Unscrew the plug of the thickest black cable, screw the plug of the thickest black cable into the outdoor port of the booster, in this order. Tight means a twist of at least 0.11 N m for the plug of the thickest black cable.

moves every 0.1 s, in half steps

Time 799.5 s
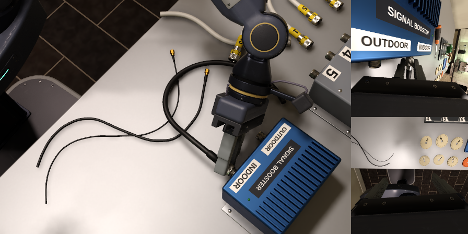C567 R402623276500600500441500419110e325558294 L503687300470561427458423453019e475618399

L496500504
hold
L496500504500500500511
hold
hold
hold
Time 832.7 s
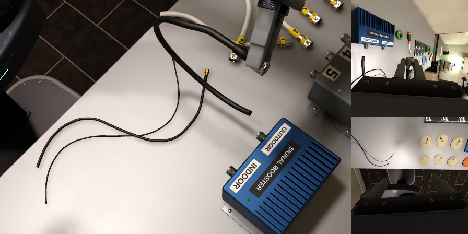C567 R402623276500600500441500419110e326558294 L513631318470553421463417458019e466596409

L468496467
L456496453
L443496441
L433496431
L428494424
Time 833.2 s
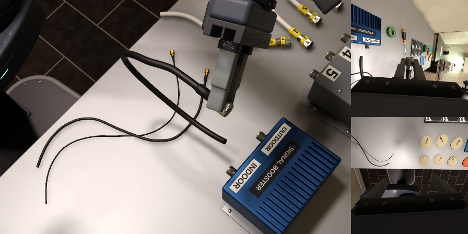C567 R402623276500600500441500419110e326558294 L499631303470553421463417458019e463591406

L431496425
L431496425e496492471
L431500425
L442518440
L460536460
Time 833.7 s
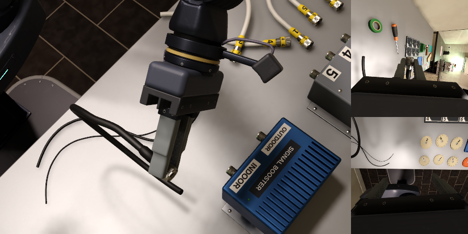C567 R402623276500600500441500419110e326558294 L483633284470553421463417458019e461588398

L493554495
L523560528
L547550557
L559532571
L563530576
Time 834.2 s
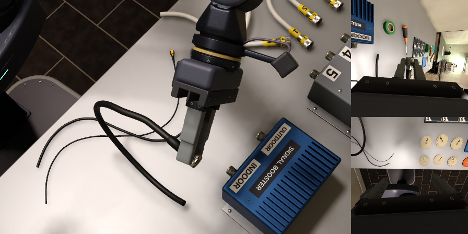C567 R402623276500600500441500419110e326558294 L492646295471553420463417459019e465595403

L561538572
L556552566499500503500
L550562560497500504500
L545572553496500504500
L540576547496500504500
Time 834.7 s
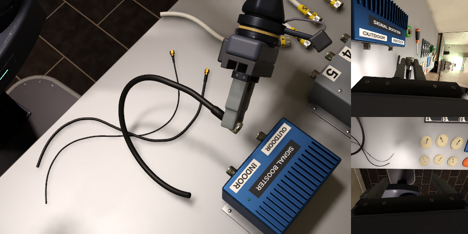C567 R402623276500600500441500419110e326558294 L507662311469550419465415461019e471607410

L535584543496500504500
L529584535
L521580523498500501500
L513566513498500501500
L507546505
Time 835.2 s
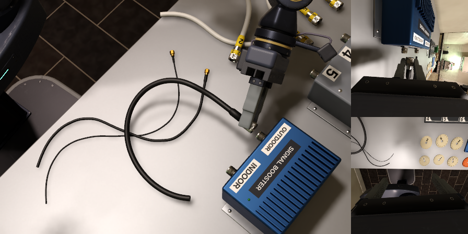C567 R402623276500600500441500419110e326558294 L513682318467547418467413463019e475623411

L503528501
L499512498
hold
hold
L498496501
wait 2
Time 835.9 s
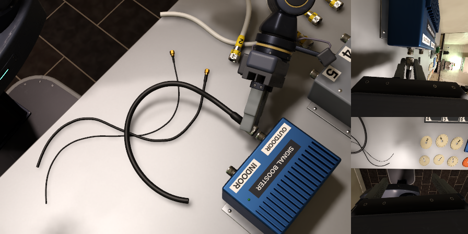C567 R402623276500600500441500419110e326558294 L514686318468547418467413463019e476626410

L501498497
L504498494
L504498494
L504498496
L503498496
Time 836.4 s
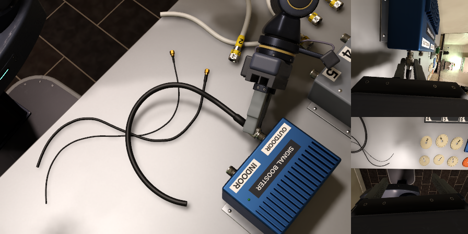C567 R402623276500600500441500419110e326558294 L515686317468547418467413463019e476627408

L502498495
L504498494
L504498496
hold
hold
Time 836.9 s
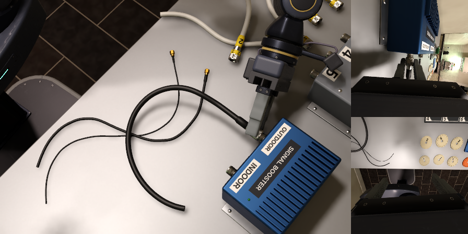C567 R402623276500600500441500419110e326558294 L516686316467547418467413463019e477628406

hold
L502498499503498496500
L502498499509498491500
L502498499517498485500
L502500499523498479500
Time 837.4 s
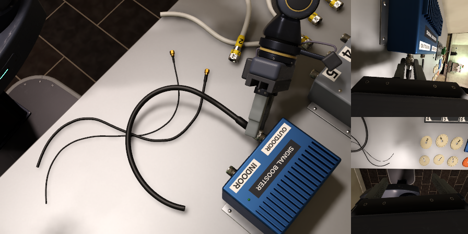C567 R402623276500600500441500419110e326558294 L516686316471557423460420455019e476624406

L502500499528500472500
L502500499534500469500e483436480
L502500499534500469500
L502500499533500468500
L502500499535500467500
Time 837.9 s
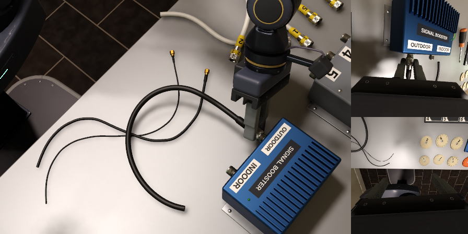C567 R402623276500600500441500419110e326558294 L517686316491583446442451435019e471606399

L502500499533500468500
L502500499533500468500
L502500499534500469500
L502498499534500469500
L502498499533500468500
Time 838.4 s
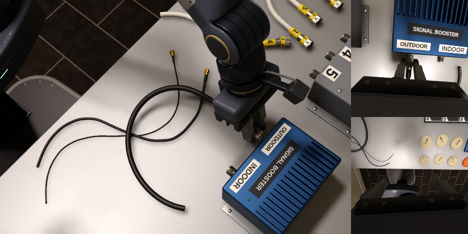C567 R402623276500600500441500419110e326558294 L517687317518595476434494425019e462592383

L502498499533502468500
L502498499534502469500
L502498499534502469500
L502498499532502470500
L502498499532502470500
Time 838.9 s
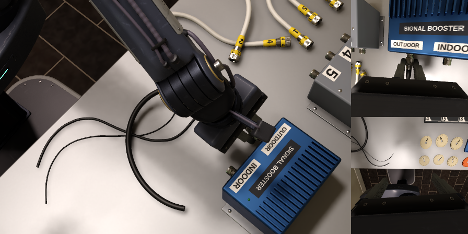C567 R402623276500600500441500419110e326558294 L518687317545589506438536430019e449587362

L502498499533502468500
L502498499534502469500
L502498499534502469500
L502498499530502471500
L502496499526502476500
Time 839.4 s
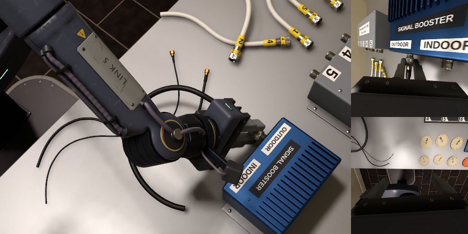C567 R402623275500600500441500419110e326558294 L518686318568567531454571447019e436594341

L502496499519502484500
L501496497511502490500
hold
L501498497501502497500
hold
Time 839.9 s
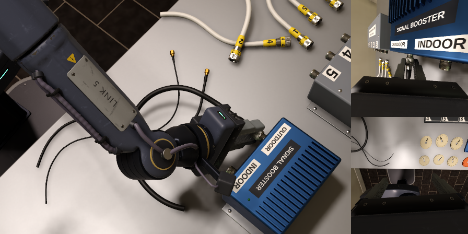C567 R402623276500600500441500419110e326558294 L518686318572560536458578453019e433598336

hold
L498498501
L495498503
L493498504
hold
hold
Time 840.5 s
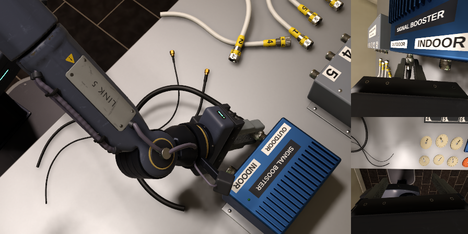C567 R402623275500600500441500419110e326558294 L518686318572560535458578453019e432597336

L493498504500500500511
hold
hold
hold
hold
hold
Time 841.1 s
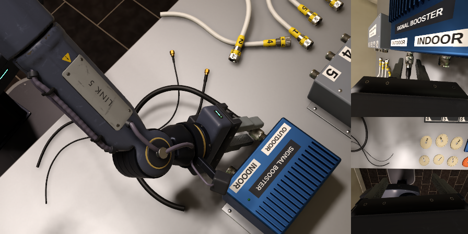C567 R401623276500600500442500419110e325558294 L517686318572560535458578453030e432597336

L504502503498498505500
L505504502496494513500
L505504502485492523500
L501504502469496531500
L498502501455500539500
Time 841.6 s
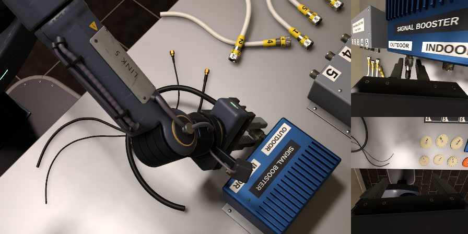C567 R402623275500600500441500419110e326558294 L518687318557578526446559440030e439594343

L496502500448500544500
L496502497448500547500
L496500496446500548500
L496498496444500549500
L496498496446500548500
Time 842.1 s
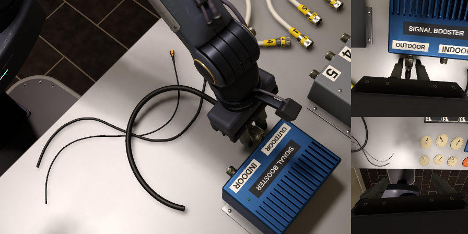C567 R402623276500600500441500419110e326558294 L517688317518597481434498425030e458590374

L496498497446502548500
L494498496446502548500
L494496496446500548500
L494496496444500549500
L496496497447500545500
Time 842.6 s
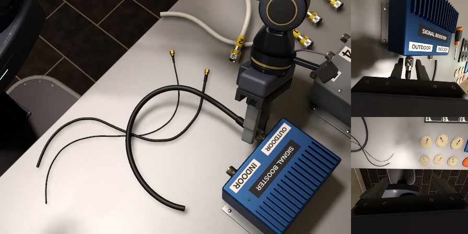C567 R402623276500600500441500419110e326558294 L516687316478574437449436443030e472609397

L497496499450500543500
L495496498460500536500
L495498498472500525500
L495498498486500512470
hold
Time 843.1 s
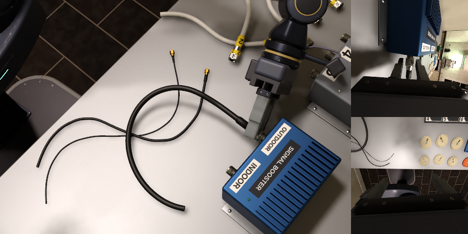C567 R402623276500600500441500419110e326558294 L516686315464549420466414462030e477628403

L498498501498500501500
hold
hold
hold
hold
hold
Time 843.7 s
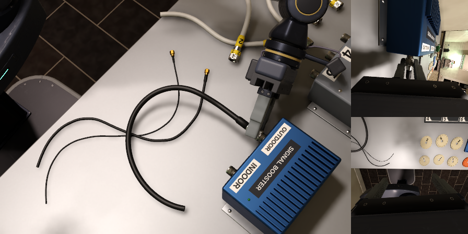C567 R402623276500600500441500419110e326558294 L516686315464548420467413463019e477628403

L496500500504500498500
L496500500508500494500
L497502499517500485500
L498502501528500477500
L498504501536500468500e486432482
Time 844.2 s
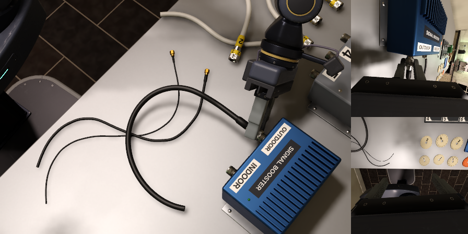C567 R402623276500600500441500419110e326558294 L516686316472564429456426450019e476620402

L498504501539500467500
L498504501540500464500
L499504503540500464500
L499504503540502464500
L499504503543502465500
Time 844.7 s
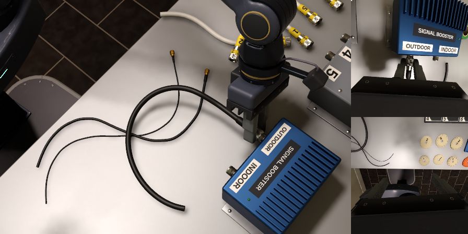C567 R402623276500600500441500419110e326557294 L517687316499592460437468429019e468600391

L499504503541500466500
L499502503540500464500
L499502503541502466500
L500502504541502466500
L500502504540500464500
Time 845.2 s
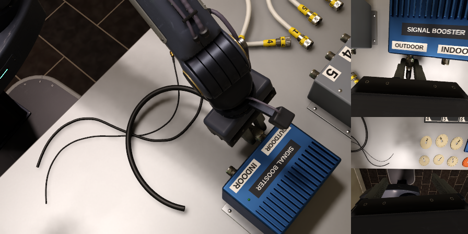C567 R402623275500600500441500419110e326557294 L518687317532595497435520427019e455589369

L500502504540500464500
L500500504541500466500
L500500504541500466500
L500500504541500466500
L500500504538500469500e459544429
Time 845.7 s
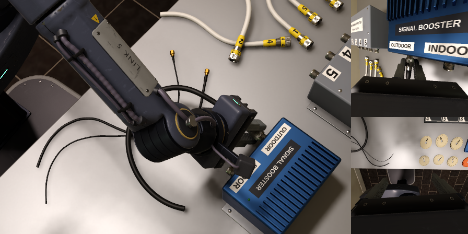C567 R402623275500600500441500419110e326557294 L518687318559576527448561441019e440593345

L500498504531500473500
L500500504520500483500
L499500503512500492500
L499500503
hold
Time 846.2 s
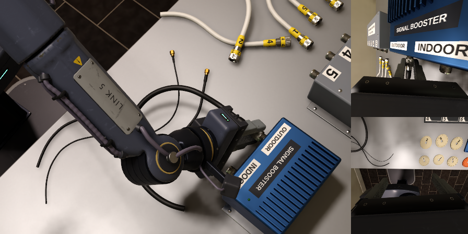C567 R402623275500600500441500419110e326558294 L518686318569561539458578453019e434599336

hold
hold
hold
L499502503
hold
hold
L499502503500500500511
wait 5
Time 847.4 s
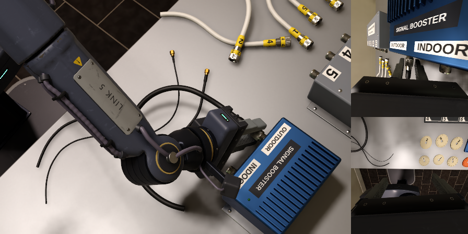C567 R402623275500600500441500419110e326558294 L518687318569561539458578453030e434599335

hold
hold
L498498501497500504500
L498498501491500509500
L499500503480500517500
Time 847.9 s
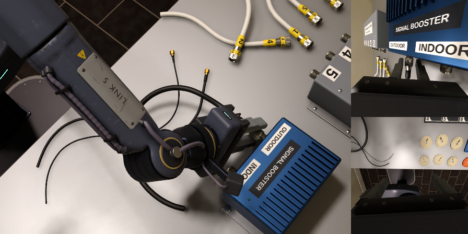C567 R402623275500600500441500419110e326558294 L518687318566566536455573449030e435598337

L498502501465500529500
L496504502456500538500
L496502500449500546500
L496502497446500548500
L496500496446500548500
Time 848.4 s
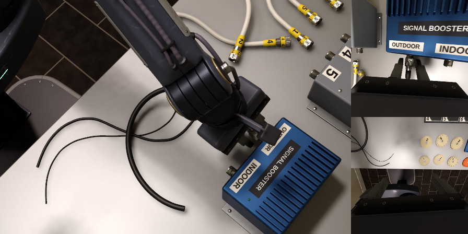C567 R402623276500600500441500419110e326558294 L518688317535594501436525427030e451589361

L496498496446502548500
L496496497444502549500
L494498496446500548500
L494496496444500549500
L496496496444500549500
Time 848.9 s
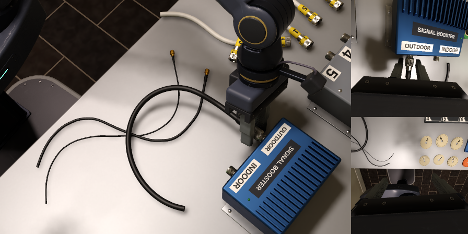C567 R402623276500600500441500419110e326558294 L517688316493588454439459432030e468599389

L496496497444500549500
L495496498446500548500
L495496498450500543500
L495496498459500534500
L495498498472500523500
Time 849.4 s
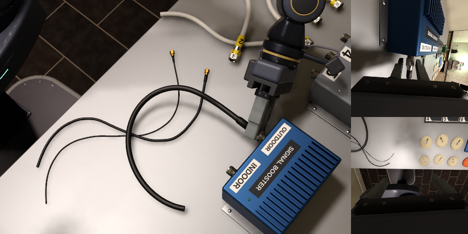C567 R402623276500600500441500419110e326558294 L516687315466553422463416459030e476624403

L496498500485502514470
hold
hold
hold
hold
hold
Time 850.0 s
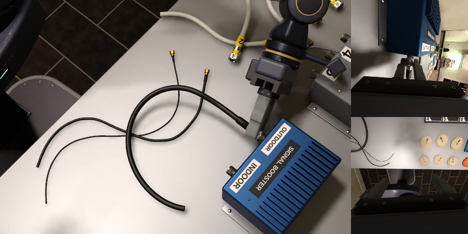C567 R402623276500600500441500419110e326557294 L516686315463548420467413463019e477629403

L498502501503500496500
L498502501510500493500
L498504501519500484500
L498504501528498475500
L498506501536500468500
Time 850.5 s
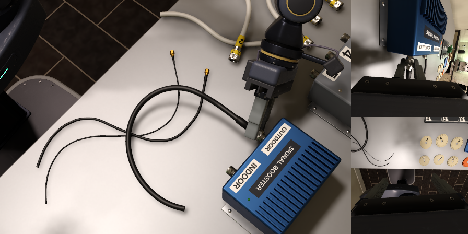C567 R402623276500600500441500419110e326557294 L516687316472564429456425450019e476620402

L499506503541500466500
L499506503542500463500
L499506503542500463500e471432456
L499506503540500464500
L500506504540502464500
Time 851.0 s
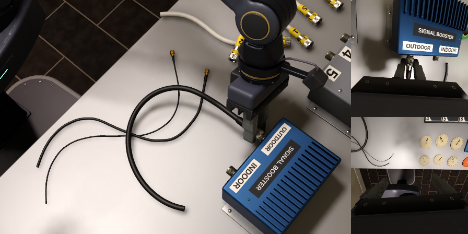C567 R402623276500600500441500419110e326558294 L517687316499592460437468429019e468600391

L500506504541502466500
L500504504541500466500
L502504504543500465500
L502504504543502465500
L502504504540502464500
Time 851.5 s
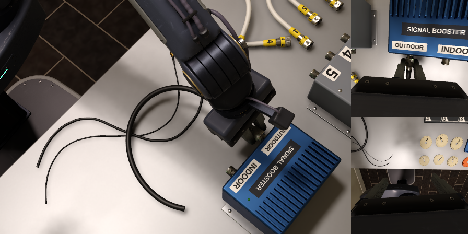C567 R402623276500600500441500419110e326558294 L518687317532595497435520427019e455589369

L502504504540500464500
L503502505543500465500
L503502505541500466500
L503502505539502467500
L502500504537502468500
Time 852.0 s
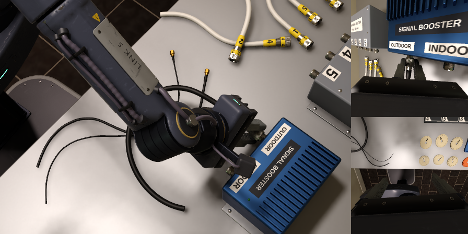C567 R402623275500600500441500419110e326558294 L518687318561574529449565443019e440593345

L502500504531500473500
L502500504520500483500
L500502504511500490500
L499502503504500496500
hold
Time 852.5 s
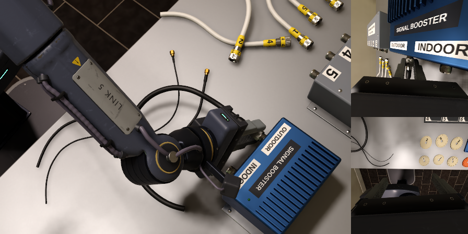C567 R402623275500600500441500419110e326558294 L518686318570561539459578453019e434599335

hold
L499502503500500500511
hold
hold
hold
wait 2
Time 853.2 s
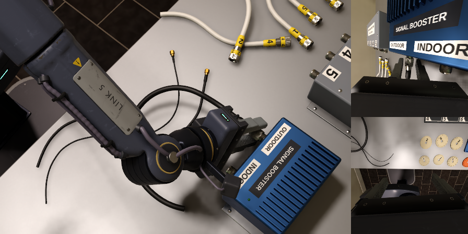C567 R402623275500600500441500419110e326558294 L519687318569560539458578453030e434600335

L498498501497500504500
L498500501491500509500
L498502501480500517500
L498502501466500531500
L498502501456500541500
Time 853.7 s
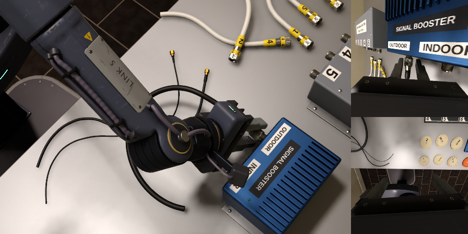C567 R402623275500600500441500419110e326558294 L518687318563571532451568445030e439594343

L497502499450500543500
L496502497448500547500
L494500496446500548500
L496498496444500549500
L496496496446500548500
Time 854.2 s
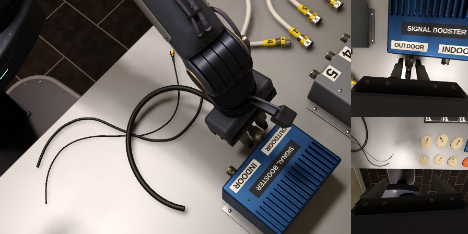C567 R402623276500600500441500419110e326558294 L517688317522597487434505425030e458590373

L496498497446500548500
L494498496444500549500
L494496496444502549500
L494496496444502549500
L495496498445500546500
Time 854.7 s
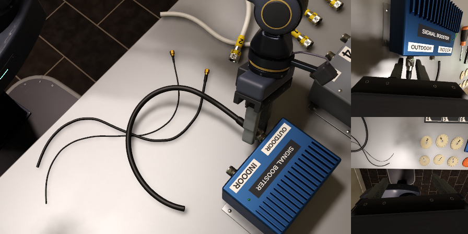C567 R402623276500600500441500419110e326558294 L516687316482579441446442439030e472609397

L495496498450500543500
L496496497462500535500
L496498497472500525500
L496496500484500513470
hold
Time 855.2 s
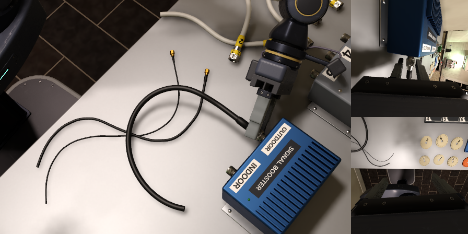C567 R402623276500600500441500419110e326558294 L516687315464549421466414462030e477628403

L497498499498500501500
hold
hold
hold
hold
hold
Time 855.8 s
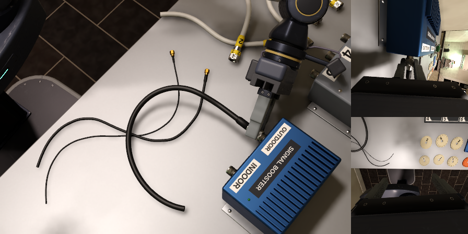C567 R402623276500600500441500419110e326558294 L516686315464548420467413463019e477628402

L498502501504500498500
L498502501508500494500
L498502501517500485500
L499504503529500474500e489442492
L499504503537500468500
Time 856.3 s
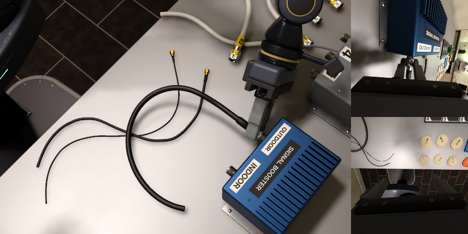C567 R402623276500600500441500419110e326558294 L516687315472565429455426450019e476620402

L499506503539500467500
L499506503540500464500
L499504503540500464500
L500504504541500466500
L500504504541500466500
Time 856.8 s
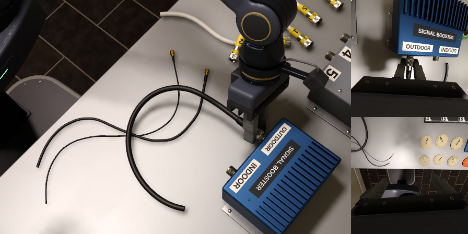C567 R402623276500600500441500419110e326558294 L517687316499592460437468429019e468600390

L500504504540500464500
L500504504542502463500
L500504504541502466500
L500504504539500467500
L500502504541500466500
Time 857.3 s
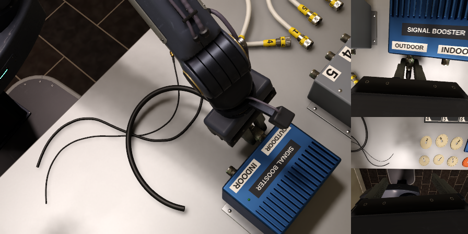C567 R402623276500600500441500419110e326558294 L518687317533595497435520426019e455589369

L500502504541500466500
L500502504539500467500e453516416
L501502506541500466500
L501500506541500466500
L500500504538500469500
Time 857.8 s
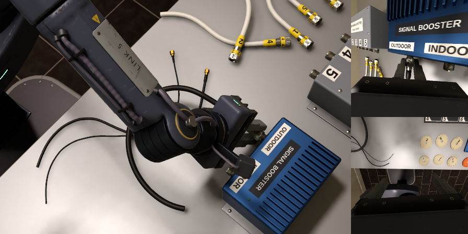C567 R402623275500600500441500419110e326558294 L518687318562573530450565443019e440593345

L500500504532500475500
L500500504520500483500
L499500503512500492500
hold
hold
L499502503500500500511
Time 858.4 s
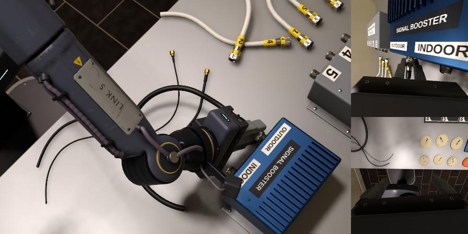C567 R402623275500600500441500419110e326558294 L519686318569561539458578453019e434600335

hold
hold
hold
hold
L498498501494500505500
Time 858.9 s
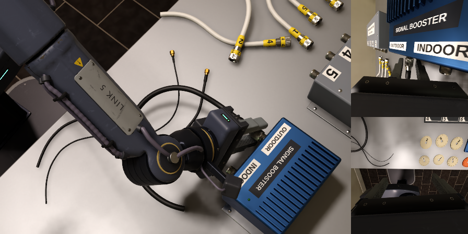C567 R402623275500600500441500419110e326558294 L519687318569561539458578453030e434600335

L498500501486500512500
L498502501472500525500
L496502500460500536500
L496502500454500541500
L495502498448500547500
